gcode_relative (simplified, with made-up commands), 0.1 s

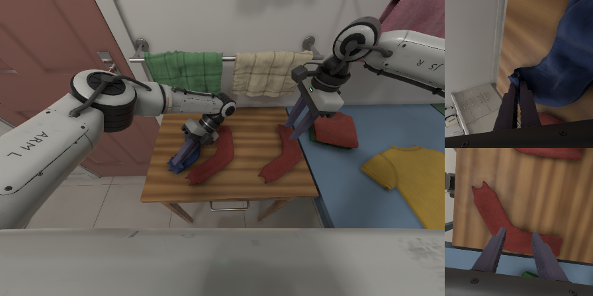R 467 -230 948, 0 8 -100, 100 3 0, 47. L 401 162 850, -45 65 -61, 35 -50 -79, 6. Base. Head 0 56. Camera 141 0 1324, 56 0 -83, 0 -100 0

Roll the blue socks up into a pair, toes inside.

T2 G91 G1 X-0.2 Y0.0 Z0.9 A0.0 B0.2 C0.0 S10.7
